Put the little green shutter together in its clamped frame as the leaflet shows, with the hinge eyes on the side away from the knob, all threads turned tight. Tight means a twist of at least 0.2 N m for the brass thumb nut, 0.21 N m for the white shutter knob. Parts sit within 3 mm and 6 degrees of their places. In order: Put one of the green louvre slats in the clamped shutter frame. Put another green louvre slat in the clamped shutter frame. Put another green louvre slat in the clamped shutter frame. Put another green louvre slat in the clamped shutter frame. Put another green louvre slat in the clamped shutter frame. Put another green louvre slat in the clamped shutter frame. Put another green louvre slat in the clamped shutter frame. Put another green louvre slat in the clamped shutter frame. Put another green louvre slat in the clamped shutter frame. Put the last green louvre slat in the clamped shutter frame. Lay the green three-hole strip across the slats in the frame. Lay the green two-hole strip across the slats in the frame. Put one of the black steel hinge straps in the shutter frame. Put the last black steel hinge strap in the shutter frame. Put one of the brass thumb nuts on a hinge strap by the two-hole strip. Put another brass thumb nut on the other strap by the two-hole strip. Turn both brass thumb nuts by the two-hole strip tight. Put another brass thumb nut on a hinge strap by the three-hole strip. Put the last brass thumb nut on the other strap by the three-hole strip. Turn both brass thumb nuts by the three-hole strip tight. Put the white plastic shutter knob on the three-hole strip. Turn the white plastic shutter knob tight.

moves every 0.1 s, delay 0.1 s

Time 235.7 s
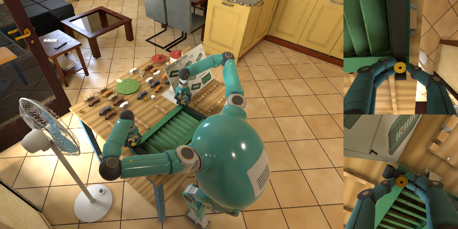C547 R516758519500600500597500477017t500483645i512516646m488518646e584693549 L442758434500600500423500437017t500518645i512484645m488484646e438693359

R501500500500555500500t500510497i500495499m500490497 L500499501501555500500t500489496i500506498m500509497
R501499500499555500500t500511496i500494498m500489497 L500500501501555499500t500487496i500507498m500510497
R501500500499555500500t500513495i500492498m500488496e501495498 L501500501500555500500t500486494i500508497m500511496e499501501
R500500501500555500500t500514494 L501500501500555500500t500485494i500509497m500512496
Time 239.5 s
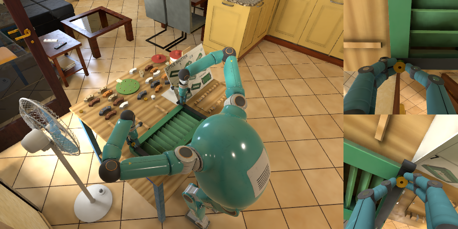C547 R516759518500600500522500597014t500484645i512514645m488516646e584682545 L443758433499600500573500431015t500516645i512484645m488485646e437697359

L500499501
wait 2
Rt500514494i500492497m500489496 Lt500487495i500509497m500510496
R501500501500500500500t500499500i500499500m500499500 Lt500499500i500501500m500501500
Rt500499500i500501500m500501500 Lt500501500i500499500m500499500
Rt500498500i500503500m500502500 Lt500502500i500497500m500497500
Rt500498500i500504500m500504500 Lt500503500i500496500m500496500
R500499500t500493500i500509500m500508500 L501499501t500507500i500492500m500491500
R500495500t500491500i500511501m500508500 L501495500t500508500m500490500
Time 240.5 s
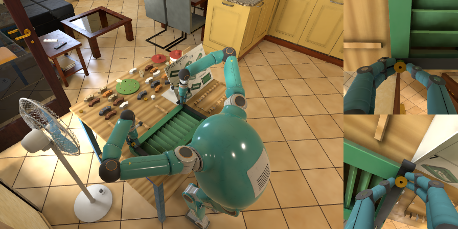C547 R517758519500600500522500597021t500480645i512517645m488519646e584682545 L443758434499600500572500431022t500520645i512481646m488481647e437697359

R500489500t500493500i500508501 L500490499t500506500i500495501m500493500
R500481500t500497500i500503501e504491496 L500482499m500497500
R500476500 L500477500
R500478500 L500479500i500499500m500501500
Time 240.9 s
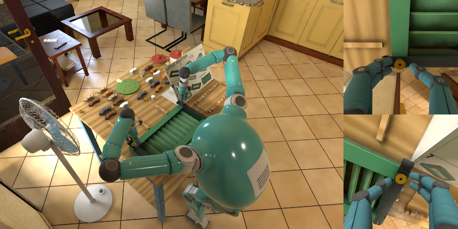C547 R517754519500600500522500597038t500472646i512527646m488526646e585681544 L443753434499600500572500431037t500528645i512474646m488473647e437696359

R500484500 L500485500
R500492500 L500492500e501496500
Le501496500
hold
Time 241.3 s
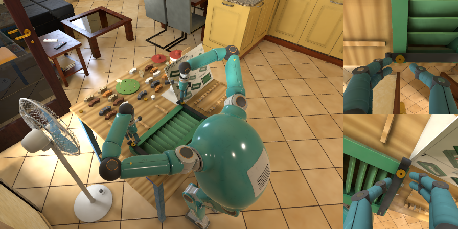C547 R517747519500600500522500597038t500472646i512526647m488526646e587678543 L443746434499600500572500431037t500528645i512474647m488474647e438694359

hold
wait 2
L500501500
hold
hold
